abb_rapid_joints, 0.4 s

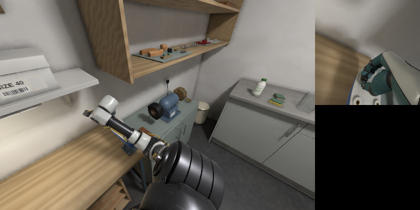R joints 22 31 103 11 -92 34, 507 -437 1025, 1 1 -100, 84 -55 1, 10, tips 13 32 124, 24 56 126, 6 58 126, -10 40 61, -21 39 55. Torso joints 417. Base. Camera 28 -86 1535, 31 -74 -60, -92 -39 0
MoveAbsJ [22.4,30.7,102.8,11.1,-92.4,33.8], vmax, fine, tool0;
g_MoveTo 10.1;
Set_thumb [13.3,31.8,124.5];
Set_index [24.0,56.3,125.8];
Set_middle [6.4,57.6,126.3];
Set_ring [-9.6,40.0,61.2];
Set_little [-20.7,39.5,55.1];
Set_torso [417.3];
Set_base [0.0,0.0,0.0];

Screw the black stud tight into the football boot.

MoveAbsJ [35.8,14.9,83.3,-25.1,-108.3,66.3], vmax, fine, tool0;
g_MoveTo 0.0;
Set_thumb [18.3,46.9,119.4];
Set_index [22.3,48.9,123.1];
Set_middle [6.0,48.0,121.8];
Set_ring [-9.6,41.0,57.5];
Set_little [-21.1,40.7,52.5];
Set_base [0.0,0.1,0.0];
